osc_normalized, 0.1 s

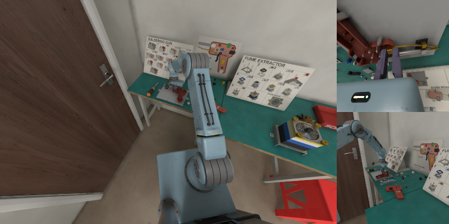R 691 30 42, -2 0 -100, 52 85 -1, 11. Head -9 55. Camera 11 174 688, 57 -9 -82, -15 -99 0

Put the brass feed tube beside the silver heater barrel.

[0.000, 0.000, 0.000, 0.000, 0.000, 0.000, 0.27, 0.000, 0.000]
